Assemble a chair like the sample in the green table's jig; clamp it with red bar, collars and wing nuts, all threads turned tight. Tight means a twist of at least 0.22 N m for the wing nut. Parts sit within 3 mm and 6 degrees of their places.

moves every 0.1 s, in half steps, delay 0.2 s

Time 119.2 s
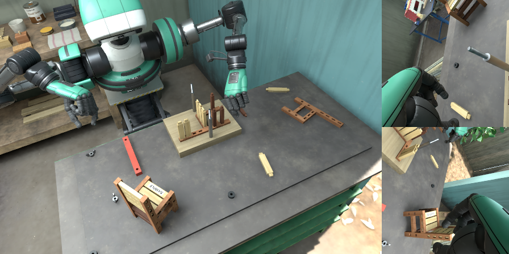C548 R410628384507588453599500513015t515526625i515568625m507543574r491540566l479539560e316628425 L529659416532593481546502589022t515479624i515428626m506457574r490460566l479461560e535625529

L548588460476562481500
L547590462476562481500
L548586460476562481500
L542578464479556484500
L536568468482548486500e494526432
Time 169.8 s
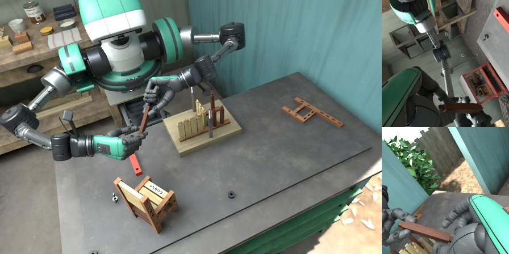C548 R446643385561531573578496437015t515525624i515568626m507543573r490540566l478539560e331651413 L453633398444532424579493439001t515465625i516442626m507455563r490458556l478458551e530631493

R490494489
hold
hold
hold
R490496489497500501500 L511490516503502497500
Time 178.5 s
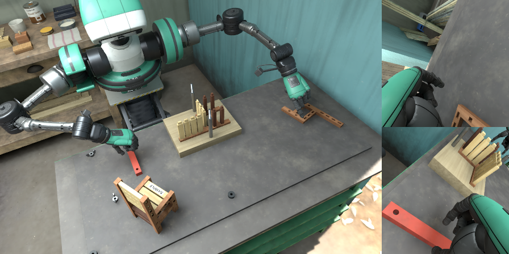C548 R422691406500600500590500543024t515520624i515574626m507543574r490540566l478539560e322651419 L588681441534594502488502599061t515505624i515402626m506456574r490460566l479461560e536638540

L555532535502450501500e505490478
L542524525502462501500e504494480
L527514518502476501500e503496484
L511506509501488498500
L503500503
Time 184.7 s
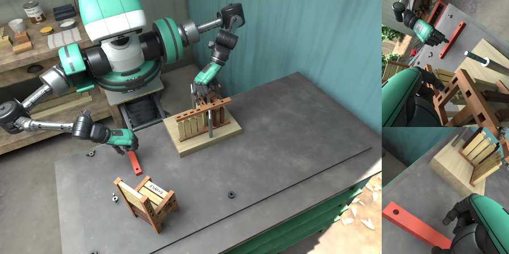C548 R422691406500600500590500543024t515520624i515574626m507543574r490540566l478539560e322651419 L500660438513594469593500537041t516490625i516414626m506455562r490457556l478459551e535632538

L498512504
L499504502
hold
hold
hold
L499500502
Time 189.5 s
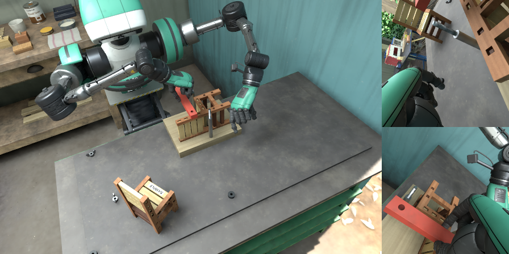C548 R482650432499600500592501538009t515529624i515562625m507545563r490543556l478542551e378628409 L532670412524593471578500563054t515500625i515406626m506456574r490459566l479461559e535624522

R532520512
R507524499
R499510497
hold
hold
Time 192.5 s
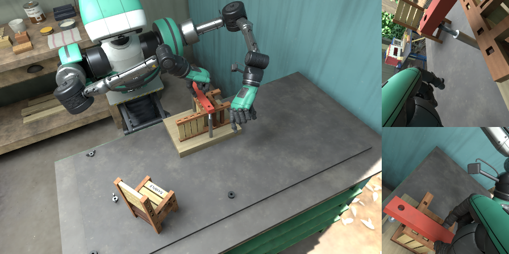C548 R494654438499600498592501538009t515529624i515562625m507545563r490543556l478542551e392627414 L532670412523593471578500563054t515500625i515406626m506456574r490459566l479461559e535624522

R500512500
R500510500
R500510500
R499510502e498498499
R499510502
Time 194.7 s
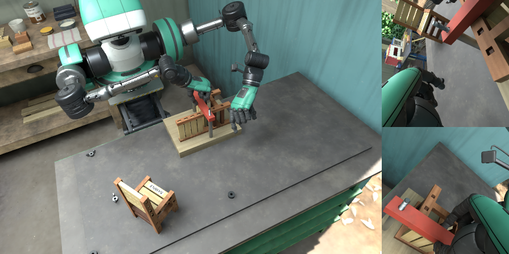C548 R494664438499600498592501538013t515527624i515564626m507545563r490543556l478542551e391631413 L532670412523593471578500563054t515500625i515406626m506456574r490459566l479461559e535624522

Rt500494500i499508500m500499504r500498504l500499503
Rt500496500i500506499m499499506
Rt500498500m499500506r500498507l501498506
Ri500501500m499500506r500500504l500499504
Rm500500502r500500504l500500502
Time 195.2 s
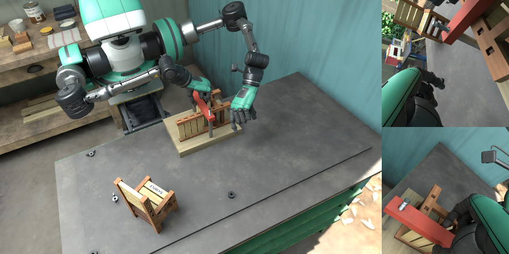C548 R494664438499600498592501538020t515522624i515570625m506544567r490541559l478540553e391631413 L532670412523593471578500563054t515500625i515406626m506456574r490459566l479461559e535624522

Rm500500502l500500502
R500488500m500500502r500500502
R498466499r500500502
R487442494500502500500t500497501i500502500m500500502l501500501
R464426482502508501500m500500502r500499501l501500501e468464497
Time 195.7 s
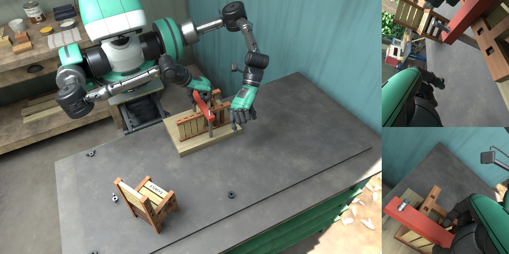C548 R494662438499600498592502538020t515522624i515572626m506544572r490541564l478539558e392631413 L532670412523593471578500563054t515500625i515406626m506456574r490459566l479461559e535624522

R434438465500518500500t500498500r500499501e437468486
R408472447500526500500l500500501e397484475 L498498499
R390502437500532500500e379502474
R383510434502532501500e373508482
R384512435502532501500e377512492
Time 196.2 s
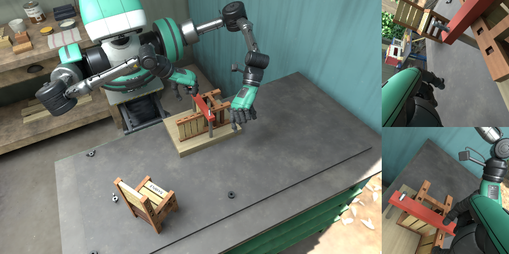C548 R480650429499600498597501525024t515520624i515574626m506544574r490540566l479539559e380625411 L532670412523593471578500563054t515500625i515406626m506456574r490459566l479461559e535624522

R384512435500532500500e377516503
R384514435499534502500e379518513
R384512435499534502500e386518522
R384514435502532501500e388520532
R384512435502532501500
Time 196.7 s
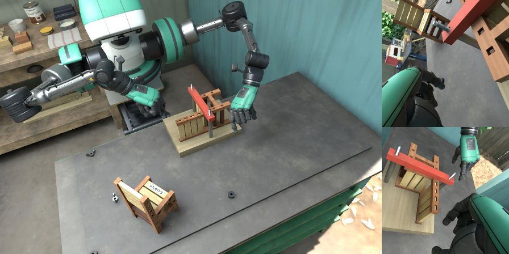C548 R450653413500600499600500496024t515520624i515574626m506544574r490540566l479539560e348628410 L532670412523593471578500562054t515500625i515406626m506456574r490459566l479461559e535624522

R392514427501532503500
R403524417499534502500
R427534403499534502500
R451544392500532500500
R468552384500530500500e501512498
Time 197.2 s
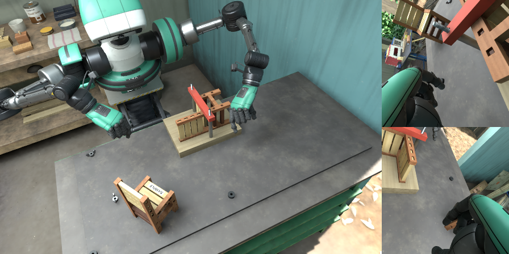C548 R423658394500600500595500468024t515520624i515574626m506544574r490540566l479539560e323634419 L532670412523593471578500562054t515500625i515406626m506456574r490459566l479461559e535624522

R476554380500530500500e510510491
R478552379500530500500e522510484
R479554382500530500500e525510483
R479554382498530499500
R479554382497530501500
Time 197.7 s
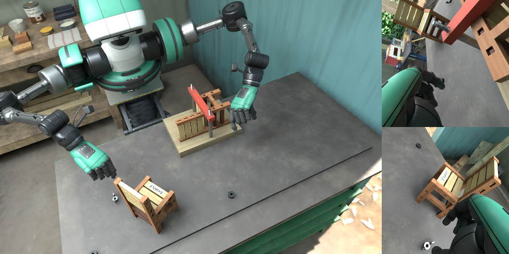C548 R415671364500600501583501444024t515520624i515574626m506544574r490540566l479539560e322638419 L532670412523593471578500563054t515500625i515406626m506456574r490459566l479461559e535624522

R482554381497530501500
R482554381498530499500
R481556383498530499500
R480554385498530499500
R484546401498526499500
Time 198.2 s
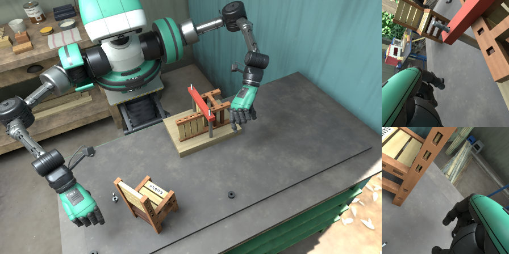C548 R410685334500600501565501424024t515520624i515574626m506544574r490540566l479539560e333642413 L532670412523593471578500563054t515500625i515406626m506456574r490459566l479461559e535624522

R491534426498518499500
R497520457497510501500
R502506481
hold
hold
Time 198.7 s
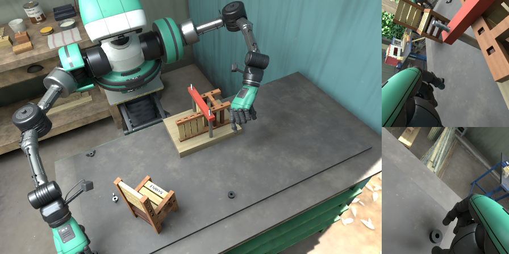C548 R406694315500600501552501414024t515520624i515574626m506544574r490540566l479539560e349646407 L532670412523593471578500563054t515500625i515406626m506456574r490459566l479461559e535624522

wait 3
R502498501
hold
R502498501
hold
hold
R499512497500502500500
R497526497t500503500i500496500e503504499
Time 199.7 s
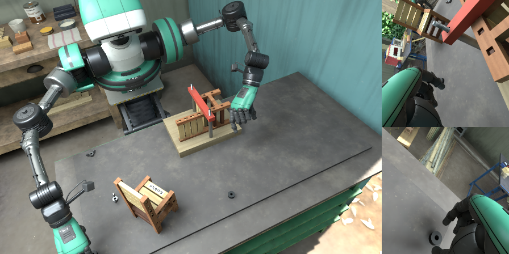C548 R407694315500600500552500414024t515520624i515574626m506544574r490540566l479539560e350646407 L532670412523593471578500563054t515500625i515406626m506456574r490459566l479461559e535624522

R497534497t500505500i500494500
R498528499i500494500
R499518502t500504500i500494500
Rt500504500i500494500
R498506499500500500500t500504500i500493500
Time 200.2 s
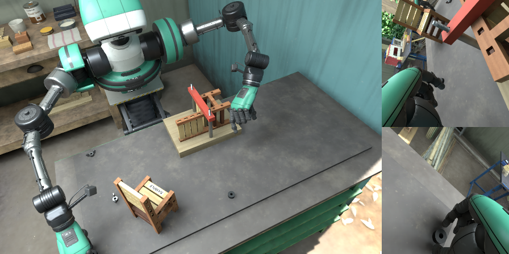C548 R406699314500600500551500414019t515523624i515570626m506544574r490540566l479539560e350648407 L532670412523593471578500563054t515500625i515406626m506456574r490459566l479461559e535624522

R498506499t500504500i500492499
Rt500504500i501492499
Rt500505500i501492499
Rt500503499i501495498
R499504502t501507498i502490497m500500498r500500498l500500498
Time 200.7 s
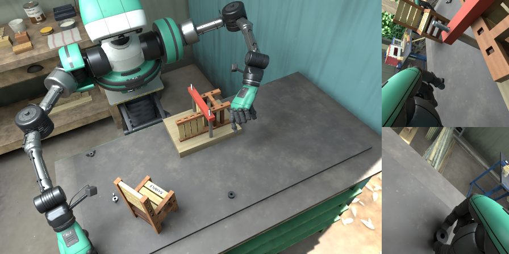C548 R407700314500600500551499414010t515528624i515562626m506544574r490540566l479539560e350648407 L532670412523593471578500563054t515500625i515406626m506456574r490459566l479461559e535624522

R502492510500498500500t501512496i502486495m500500497r500500497
R506474527500492500500t501513497l501500497
R516460559500484500500m500500497r500500497
R525458594500476500500i502487496m500500497r500500497l501501498
R531460616500472500500t501513496m500500497r500500497l501500498e426482525
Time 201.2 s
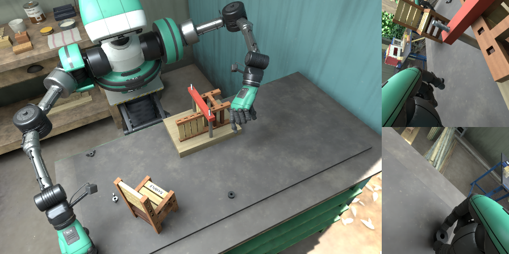C548 R407698316500600500553500415009t515529624i515561625m506544572r490540564l479539557e347647408 L532670412523593471578500562054t515500625i515406626m506456574r490459566l479461559e535624522

R533460621500470500500m500500497r500500497l500500498e434480526
R534460622502468501500
R534460622502468501500m500500497r500500497l500500498
R534460622502468501500
R534460622501468498500m500500497r500501498l500501498
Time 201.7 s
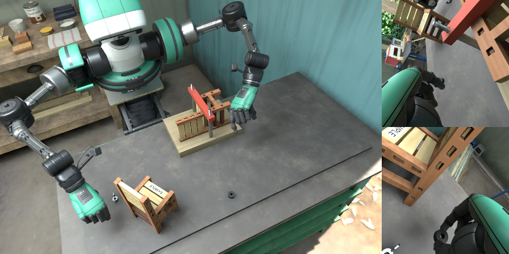C548 R414688343500600499571499430009t515529624i515561626m506544567r491540560l479540554e331643413 L532670412523593471578500562054t515500625i515406626m506456574r490459566l479461559e535624522

R534460622503468499500
R534462622502470501500e484484511
R535462620502470501500m500501498r499501499l500501499e493482506
R538460619502468501500e499482502
R548460617502468501500
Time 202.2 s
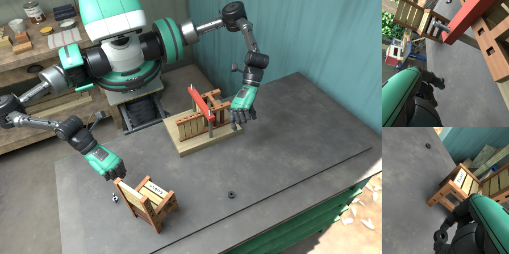C548 R423679374500600499587499451009t515529624i515561626m506544564r491541557l479541552e323641418 L532670412523593471578500563054t515500625i515406626m506456574r490459566l479461559e535624522

R559458611502468501500r500502499
R573462603503468499500
R580462596503468499500e566476470
R585462591500468500500e581470470
R585460591500470500500e588470473
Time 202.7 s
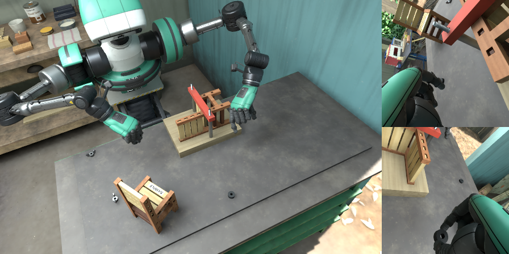C548 R434670400500600499597500474009t515529624i515561626m506546562r490542556l478542551e329637415 L531669412523593471578500563054t515500625i515406626m506456574r490459566l479461559e535624522

R586460594501470498500e595474478
R585460591501470498500e596472485
R585462591501468498500e602474492
R585462591501468498500e605474500
R585462591501470498500e610476508
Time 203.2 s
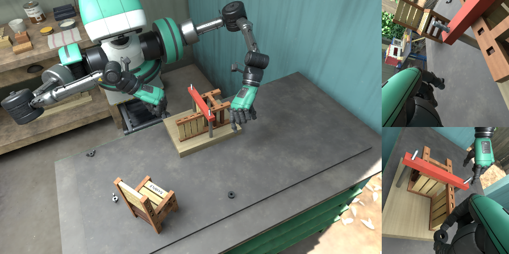C548 R457659426500600500600500504009t515529624i515561626m506546562r490543556l478542551e352629408 L532670412524593471578500563054t515500625i515406626m506456574r490459566l479461559e535624522

R583462590500470500500e610476517
R582462588500472500500e609480525
R575470583501474498500e598486530
R552496557501482498500e561498520
R524522526501490498500e527506507
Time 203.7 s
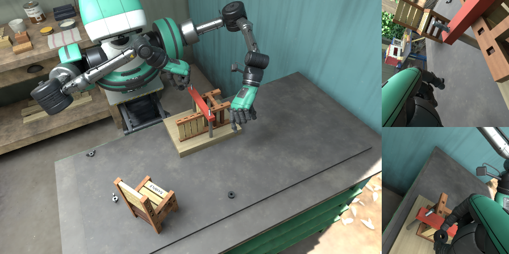C548 R479650449499600499595501530009t515529624i515561626m506546562r490543556l478542551e380623411 L532670412524593471578500563054t515500625i515406626m506456574r490459566l479461559e535624522

R505522504e505512498
Re497506497
hold
hold
hold
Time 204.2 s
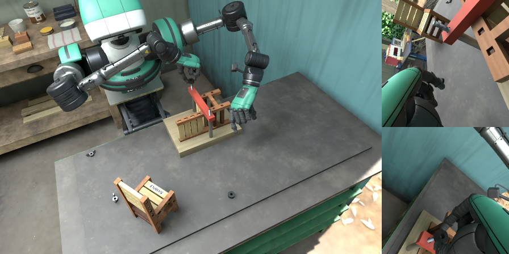C548 R486651456500600500592500539009t515529624i515561626m506546562r490543556l478542551e389623414 L532670412523593471578500563054t515500625i515406626m506456574r490459566l479461559e535624522

R500504500501500498500
R500508500502500496500
R500508500
R500506500
R499508502
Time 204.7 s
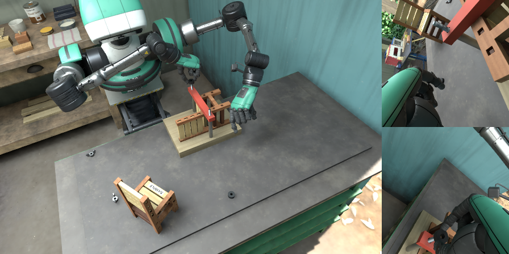C548 R486652456501600501592499539009t515529624i515561626m506546562r490543556l478542551e388624414 L532670412523593471578500563054t515500625i515406626m506456574r490459566l479461559e535624522

R499510502
R500510500
R500510500
R500512500
R500512500
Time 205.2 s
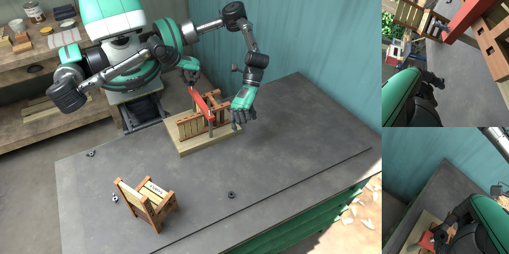C548 R486654456502600501592498539009t515529624i515561626m506546562r490543556l478542551e388625413 L532670412523593471578500563054t515500625i515406626m506456574r490459566l479461559e535624522

R500512500
R500512500
R500512500
R500510500
R500510500
